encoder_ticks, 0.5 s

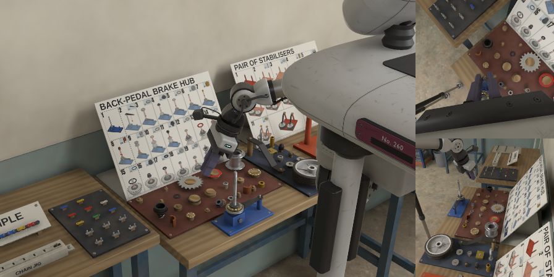R joints 66 109 -95 126 -72 50 -13, 663 65 156, 16 39 -90, 92 -39 0, 14. Torso joints 657. Camera -443 791 948, 74 -49 -47, -55 -84 1
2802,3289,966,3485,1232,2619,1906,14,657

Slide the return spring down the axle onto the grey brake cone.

2927,3289,1050,3566,1237,2661,1971,9,658
